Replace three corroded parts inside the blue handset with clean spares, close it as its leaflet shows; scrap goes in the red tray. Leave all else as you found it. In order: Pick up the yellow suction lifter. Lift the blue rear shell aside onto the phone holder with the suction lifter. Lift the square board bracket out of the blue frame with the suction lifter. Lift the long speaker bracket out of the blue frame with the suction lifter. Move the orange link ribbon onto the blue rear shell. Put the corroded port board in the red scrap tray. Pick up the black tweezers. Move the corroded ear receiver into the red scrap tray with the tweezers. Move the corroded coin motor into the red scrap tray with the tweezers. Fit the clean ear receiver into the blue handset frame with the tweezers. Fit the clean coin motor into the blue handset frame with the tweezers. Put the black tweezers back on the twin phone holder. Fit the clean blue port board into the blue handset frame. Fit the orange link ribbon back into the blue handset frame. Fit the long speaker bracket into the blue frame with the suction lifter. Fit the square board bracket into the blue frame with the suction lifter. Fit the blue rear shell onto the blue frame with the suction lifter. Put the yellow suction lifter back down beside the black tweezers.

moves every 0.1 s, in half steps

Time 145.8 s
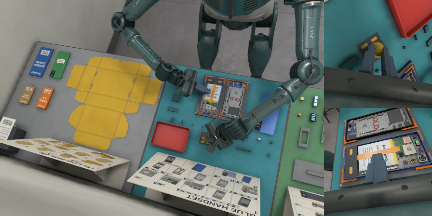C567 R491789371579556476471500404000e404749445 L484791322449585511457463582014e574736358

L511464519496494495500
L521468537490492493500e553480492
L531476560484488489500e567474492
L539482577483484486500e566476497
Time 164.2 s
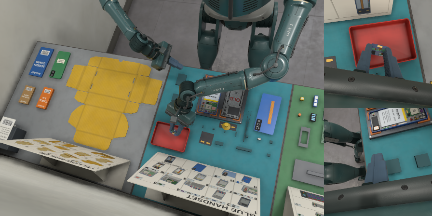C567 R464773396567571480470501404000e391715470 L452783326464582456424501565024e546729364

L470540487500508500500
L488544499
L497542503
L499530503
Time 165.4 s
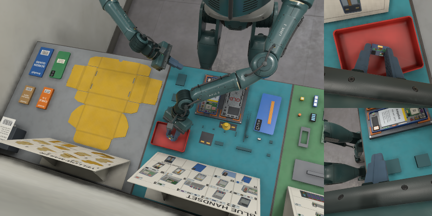C567 R464773396567571480470501404000e391715470 L448792324462582458426500567028e540734368

L507462501502500499500
L516452502505498498500
L535456504510494493500
L553466507516492491500
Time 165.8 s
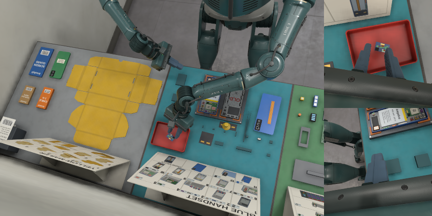C567 R464773396567571480470501404000e391715470 L453783325466585461424500565028e544729364

L577478511521488488500
L595486512527486486500e563488470
L607494514529484483500e567488473
L608498516531484482500e565494480
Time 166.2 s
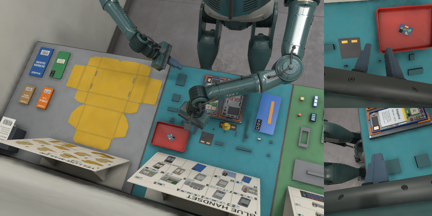C567 R464773396567571480470501404000e391715470 L473781328478594474418496557028e556727358

L609496515531484482500e567494483
L609496515531484482500
L612496516531484482500
L612498516534484483500
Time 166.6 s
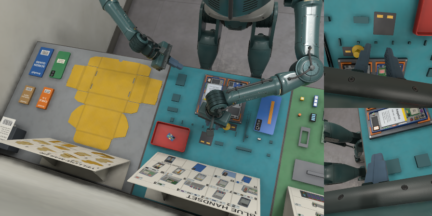C567 R464773396567571480470501404000e391715470 L495779331492599494412496547028e570726355

L612498516533484481500
L612498516531482482500
L608498517531482482500e560496502
L605504515529484483500e556496503
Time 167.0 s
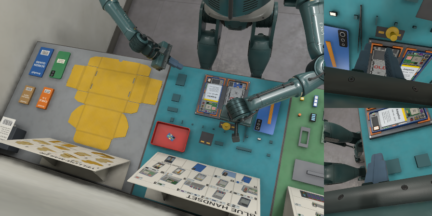C567 R464773396567571480470501404000e391715470 L518779334504599515406498534028e583726355

L582528512525488487500
L554550509517492490500
L527540506
hold
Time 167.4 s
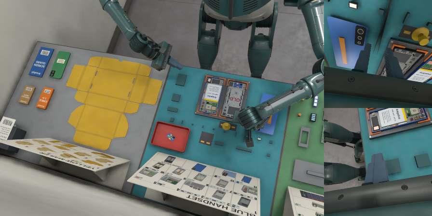C567 R464773396567571480470501404000e391715470 L528786335508596525405500530028e590729357

L500502500
hold
L500502500500500500495
L500510504
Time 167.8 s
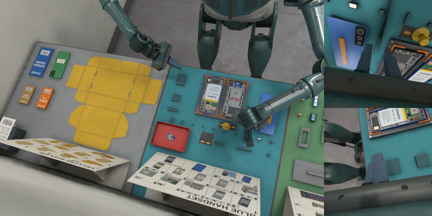C567 R464773396567571480470501404000e391715470 L528786335508596525405500530023e590729357

L501520508500500500497
L502526510
L502526510
L501522508
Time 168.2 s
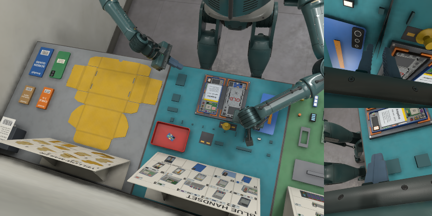C567 R464773396567571480470501404000e391715470 L528791337509596525405501530020e590732358

L502520505
L502520504
L501518502
hold
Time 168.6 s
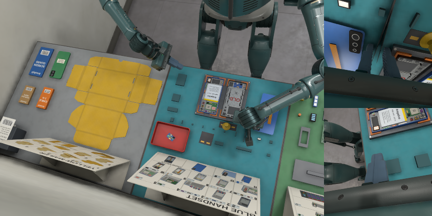C567 R464773396567571480470501404000e391715470 L529795338508596525405501530020e590733358

hold
hold
L500502500500500500480
hold
hold
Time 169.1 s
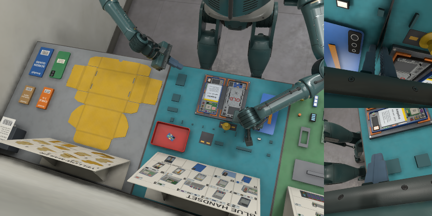C567 R464773396567571480470501404000e391715470 L528795338508596525405500530006e590734358

hold
hold
hold
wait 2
R506488489501498506520 L502492499
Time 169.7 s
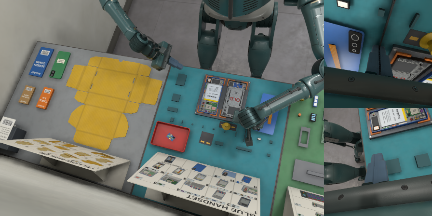C567 R464773396567571480470501404000e391715470 L528795338508596525405500530001e590734358

R509476476504498514500 L502476499
R511470471506500517500 L498440495
R509472472506502517500 L495412494501502502500
R511472471506500517500 L489408496497506508500e506460489
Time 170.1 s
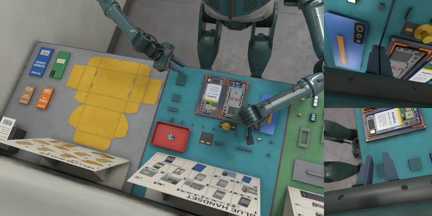C567 R466768390559579482471501404020e391721462 L528784337508596525405500530001e591729357

R511472471505500515500 L484430503493514514500e515466493
R511472471505500515500 L474464510488526523500
R511470471504500518500 L463488514483534531500
R511470471504500518500 L459502516481538537500
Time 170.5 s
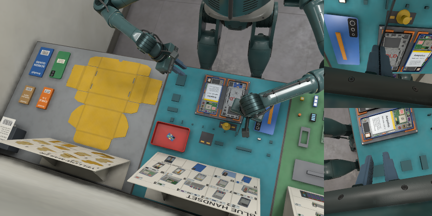C567 R468762384549586485471500404020e393727449 L523775339496598517412489546001e595726357

R511472471506500517500 L459502516480538538500
R511472471506500517500 L460502518480538538500
R511472471506500517500 L460502518480538538500
R512472473505500515500 L460502518480540538500
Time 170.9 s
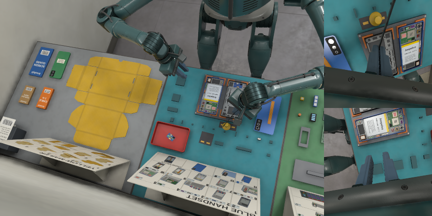C567 R470755378538592488470500405020e397729434 L514775343473596507433476570001e601730360

R512474473505500515500 L459502516481538537500
R513476470505500515500 L459502516481538537500
R512478468504500514500 L459502516480538538500
R514484467502500510500 L459502516480538538500
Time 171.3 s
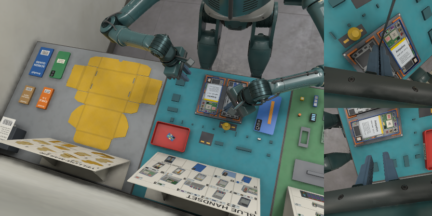C567 R472750372528596492470500404020e403727420 L506776346450586505463473589001e605736363

R518488466501500508500 L460502518480538538500
R519494465 L460502518481538537500
R520498462501500502500 L460502518481538537500
R520502461 L459504516480540538500
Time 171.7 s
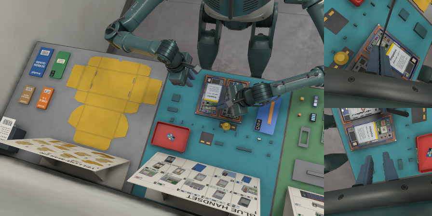C567 R476749365524597493470500405020e409725412 L497776350430571511496480598001e607742367

R521504460 L459504516480538538500
R523502459 L460502518480538538500
R520502462 L462502517481536535500
R512502477 L476502511486524524500
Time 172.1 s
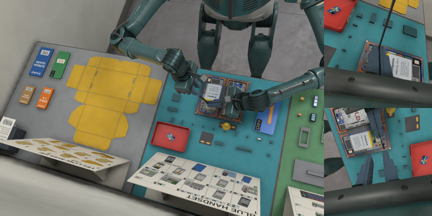C567 R481749357524597493470501405020e414725405 L489777353418553523525497597001e603750370

L491500504
hold
hold
hold
hold
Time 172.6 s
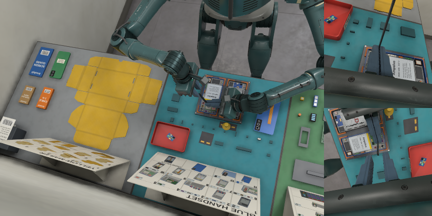C567 R481749355524597493470500405020e415725405 L488777354417550525529500596001e602752371

hold
L501500502
hold
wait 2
R504512498
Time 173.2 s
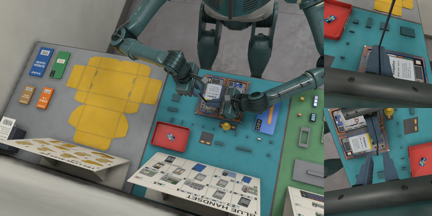C567 R481749355524597493470500405020e415725405 L488776354417550525529500596001e602752371

R508526499
R510530498498498501500
R508524499
R504514498
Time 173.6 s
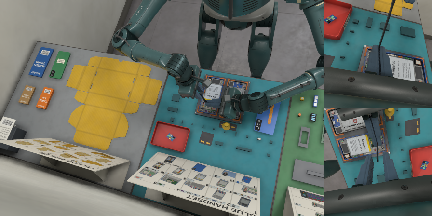C567 R483754355524597492471499404020e416728405 L488777354417550525529500596001e602752371

hold
hold
hold
R500500500500500500480
hold
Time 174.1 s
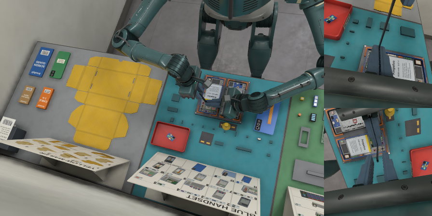C567 R483755355524597492471499404014e416728405 L488777354417550525529500596001e602752371

hold
hold
hold
hold
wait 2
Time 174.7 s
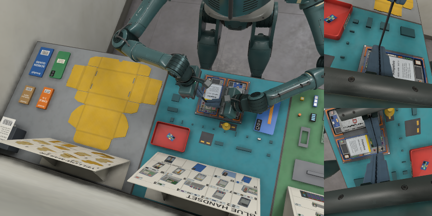C567 R483755355524597492471499404001e416728405 L488777354417550525529500596001e602752371

L500500500500502500525
hold
hold
hold
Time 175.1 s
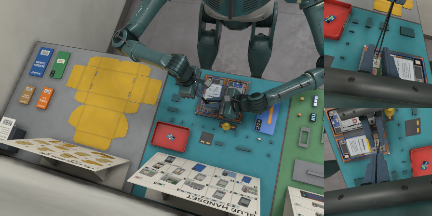C567 R483755355524597492471499404001e416728405 L488777354417550526530499595020e601752371

hold
hold
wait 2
R501502502 L499504503497500493500
R500508504 L498506505493500479500
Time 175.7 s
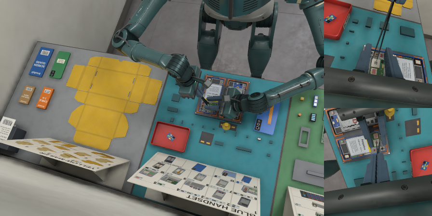C567 R483755355524597492471499404001e416728405 L488777354418552526530500595026e601751371

R499514507502502499500 L495508509491500469500e483460466
R500514509 L495508509491500465500
R501510506 L496508506491500471500
hold
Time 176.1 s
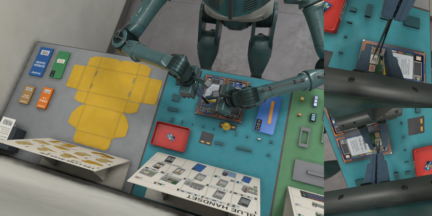C567 R483758356524597493470500405001e415729406 L487778356432570522530500595026e597744364

R500502500
hold
hold
R496504486 L500504485500500500489
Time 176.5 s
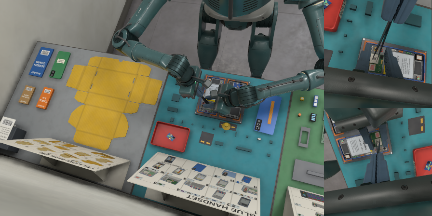C567 R483758356524597493470500405001e415729406 L487779356433571521530500595026e596743364

R494508472499498498500 L499506472
R495510474 L497508473
R498510486 L498508486
R500508496 L498508496
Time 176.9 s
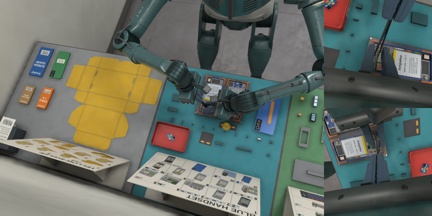C567 R482760352525596493471500404001e416730405 L487780351433571522530500595015e595744364

R499508498 L499508498
R500506500
hold
hold
L500500500500500500497
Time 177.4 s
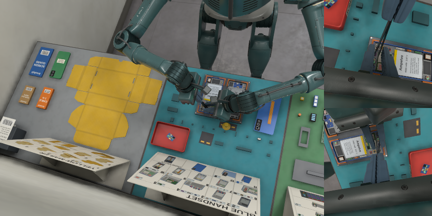C567 R482761352525596493471500404001e416730405 L487781351433571521530500595015e594744364

hold
L500500500500500500497
hold
L500500500500500500497
